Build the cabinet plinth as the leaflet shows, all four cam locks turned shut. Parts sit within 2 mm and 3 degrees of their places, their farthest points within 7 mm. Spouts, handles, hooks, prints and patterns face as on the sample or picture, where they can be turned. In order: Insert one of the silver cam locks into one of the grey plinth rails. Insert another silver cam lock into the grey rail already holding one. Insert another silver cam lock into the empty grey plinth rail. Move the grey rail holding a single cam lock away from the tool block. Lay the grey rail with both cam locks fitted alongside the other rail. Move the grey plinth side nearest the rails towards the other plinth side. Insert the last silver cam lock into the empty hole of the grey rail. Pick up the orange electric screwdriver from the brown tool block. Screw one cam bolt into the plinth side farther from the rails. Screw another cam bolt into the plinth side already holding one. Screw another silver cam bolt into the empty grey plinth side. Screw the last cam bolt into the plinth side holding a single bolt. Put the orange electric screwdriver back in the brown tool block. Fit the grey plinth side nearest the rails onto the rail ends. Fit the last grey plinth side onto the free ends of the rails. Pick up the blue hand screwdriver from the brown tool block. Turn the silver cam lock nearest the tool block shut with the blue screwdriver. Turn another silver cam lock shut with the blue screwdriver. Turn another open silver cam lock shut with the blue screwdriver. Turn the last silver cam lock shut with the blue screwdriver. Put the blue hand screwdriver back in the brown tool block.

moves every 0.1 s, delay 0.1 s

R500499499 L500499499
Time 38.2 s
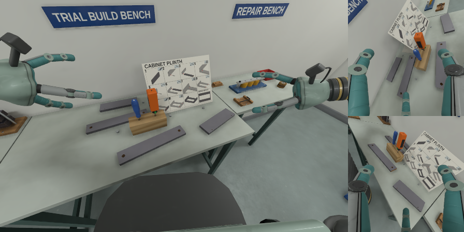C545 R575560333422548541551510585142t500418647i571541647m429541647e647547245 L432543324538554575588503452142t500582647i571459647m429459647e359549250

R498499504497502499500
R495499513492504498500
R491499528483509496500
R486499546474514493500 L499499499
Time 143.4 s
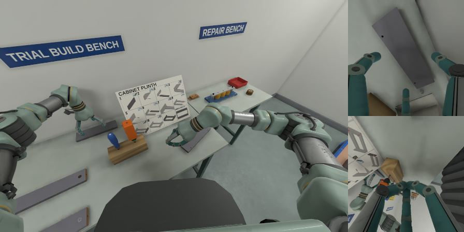C545 R497619326430571495503496400000t500494646i507505647m494505647e607575310 L378637365500600500452500588120t500568647i559466647m442466647e386565295

L501505498
L502511498
L502518497
L502521497
L501521497
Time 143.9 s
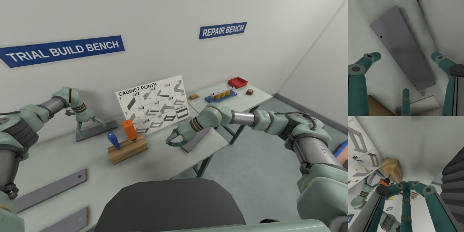C545 R497619326430571495503496400000t500494646i507505647m494505647e607575310 L378641365500600500452500588120t500568647i559466647m442466647e387566295

L501519498
L501515498
L501513498
hold
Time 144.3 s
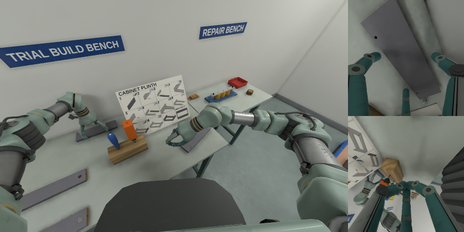C545 R497619326430571495503496400000t500494646i507505647m494505647e607575310 L378648364500600500452500588120t500568647i559466647m442466647e389570296

L501503498
L501500498
Lt500493500i497501500m503502500
Lt500486500i490505500m510506500
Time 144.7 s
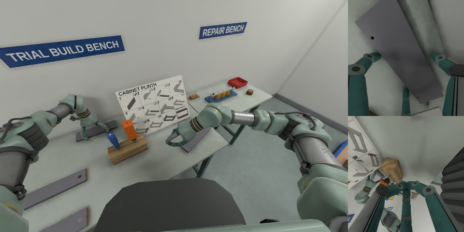C545 R497619326430571495503496400000t500494646i507505647m494505647e607575310 L378650364500600500452500588119t500568647i559466647m442466647e389572296

hold
Lt500495500i496502500m504502500
Lt500502500i498502500m503502500
Lt500498500i493505500m508505500
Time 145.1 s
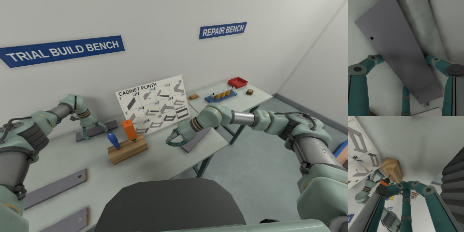C545 R497619326430571495503496400000t500494646i507505647m494505647e607575310 L378650364500600500452500588100t500557647i551470647m450471647e389572296

Lt500490500i484510499m516510499
Rm506497497 Lt500487500i483510499m517510499
Lt500484499i485509498m514509498
Lt500481498i490510498m511510498
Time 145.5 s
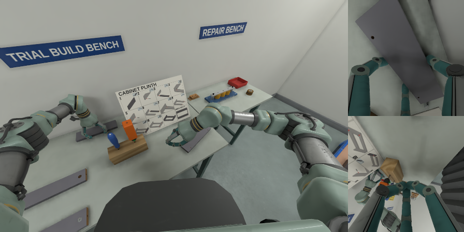C545 R497619326430571495503496400000t500494646i507505647m494505647e607575310 L378650364500600500452500588083t500556647i539474647m461475647e389572296

Lt500480497m508511498
Lt500483498i494511498m507512498
Li494512498m506513498
Li495513498
hold
Li496513499m505513499
hold
L502493498i497512499m504513499
L501486499
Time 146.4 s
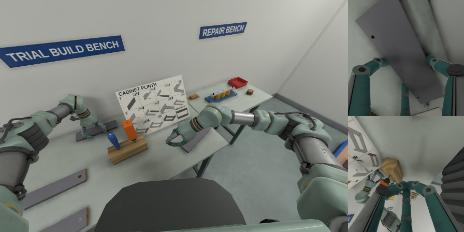C545 R497619326430571495503496400000t500494646i507505647m494505647e607575310 L378650364500600500452500588082t500556646i539476646m462475647e389572296

L501478498i497512499m503514498
L501471497
L501468489499500500500i498513499m502513498
L499469478497500501500
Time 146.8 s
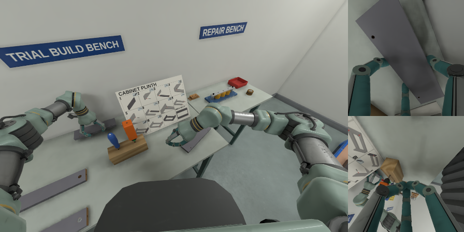C545 R497619326430571495503496400000t500494646i507505647m494505647e607575310 L378644364500600500452500588082t500556646i539476647m462476647e388569295

L497469461495500501500
L496469444493500502500
L498468431492500502500
L504469422491499503500
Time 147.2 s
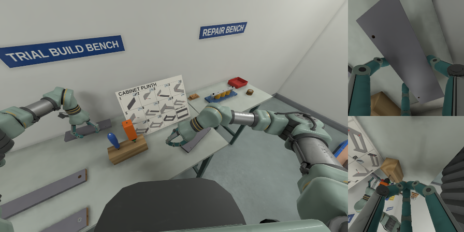C545 R497619326430571495503496400000t500494646i507505647m494505647e607575310 L377635352498600495452504588082t500557646i539476647m462476646e378562287

L513471419490499503500
L522474419490500503500
L532477422491500503500
L541481425491500503500
